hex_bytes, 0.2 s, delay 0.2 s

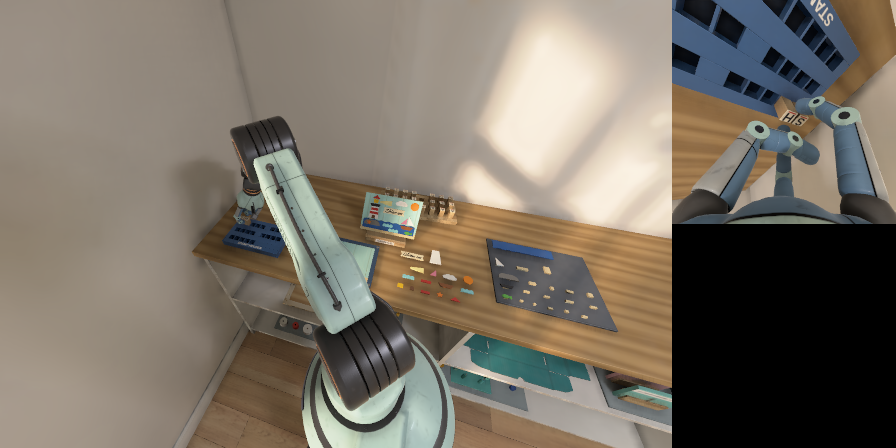R -339 670 682, -33 94 5, -93 -34 16, 35, tips 0 28 102, 21 12 147, -21 12 147. Base. Head -73 46. Camera 728, 0 72 70, 100 0 0

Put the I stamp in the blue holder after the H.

81C7276707FB7A38FDC04800800800800800800800800800800800800800800
